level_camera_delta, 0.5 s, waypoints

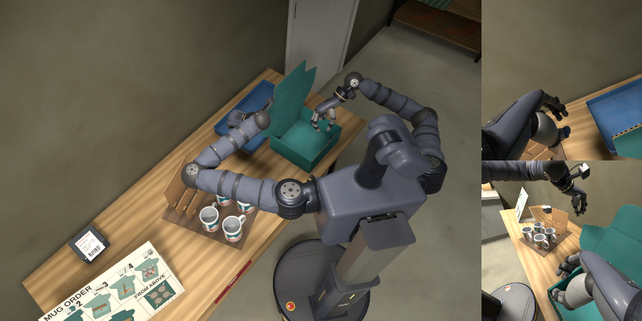R 282 1154 897, -1 87 -49, -99 4 9, 24, tips 15 27 124, 24 66 125, 6 66 125, -10 40 66, -22 40 59. L -71 1134 918, -6 96 26, 83 19 -53, 16, tips 15 -31 124, 24 -62 125, 6 -63 125, -10 -40 66, -22 -39 59. Base. Camera 1451, -5 84 54, 100 6 0

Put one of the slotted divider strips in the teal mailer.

R423489508470559510501t500500500i500500500m500500500r500500500l501500499 L364606415483482519501t500500500i500500500m500500500l500500500 B500500500
